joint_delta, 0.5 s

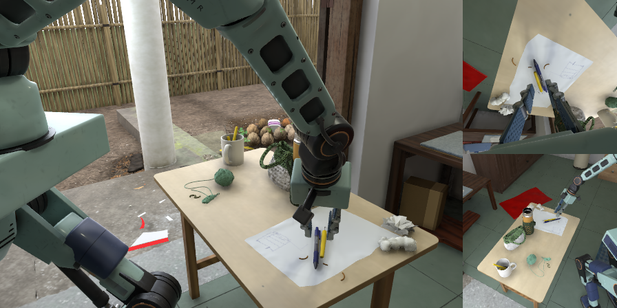R joints 21 68 44 100 -37 23 124, 517 222 78, 2 44 -90, -100 2 -1, 31. Torso joints 190. Camera 521 -394 489, -27 89 -38, 96 27 -4

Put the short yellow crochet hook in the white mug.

R515537503471493510485500
